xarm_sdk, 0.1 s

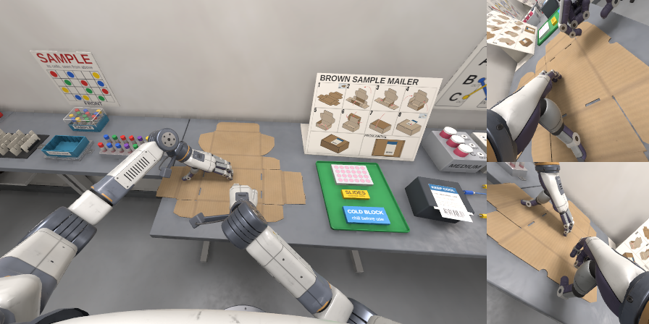R 418 40 42, 13 2 -99, 99 9 13, 29, tips 16 16 107, 16 77 107, 6 44 74, -10 40 66, -22 39 60. L 548 160 -3, 2 -2 -100, -9 100 -2, 96, tips 15 37 105, 21 -130 107, 4 -131 108, -13 -131 104, -30 -124 85. Base. Head 3 50. Camera 123 5 619, 64 4 -77, 6 -100 0
right.set_servo_cartesian([417.6, 40.3, 42.0, 172.7, -0.3, 95.3])
right.set_gripper_position(259)
right.move_thumb(16.1, 16.4, 107.0)
right.move_index(16.0, 77.5, 107.3)
right.move_middle(6.0, 43.7, 74.2)
right.move_ring(-10.0, 40.0, 66.0)
right.move_little(-21.7, 39.5, 59.6)
left.set_servo_cartesian([547.7, 159.5, -3.1, -178.7, 0.8, -174.6])
left.set_gripper_position(850)
left.move_thumb(14.8, 36.9, 105.3)
left.move_index(21.0, -129.8, 106.9)
left.move_middle(4.0, -130.7, 107.9)
left.move_ring(-12.7, -130.7, 104.3)
left.move_little(-30.4, -124.1, 84.6)
base.move(0.0, 0.0, 0.0)
head.move(3.5, 50.3)

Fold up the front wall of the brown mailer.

right.set_servo_cartesian([413.6, 40.1, 15.0, 172.9, -0.3, 95.3])
right.set_gripper_position(260)
right.move_thumb(15.9, 15.5, 106.5)
right.move_index(15.6, 77.5, 107.5)
right.move_middle(6.0, 43.7, 74.3)
right.move_ring(-10.0, 40.0, 66.3)
right.move_little(-20.7, 39.0, 60.0)
left.set_servo_cartesian([547.6, 160.0, -15.3, -179.8, 0.0, -174.6])
left.move_thumb(13.4, 33.4, 108.5)
left.move_middle(1.1, -125.7, 111.9)
left.move_ring(-12.6, -130.7, 104.3)
left.move_little(-30.6, -125.0, 83.3)
base.move(0.0, -0.1, 0.0)
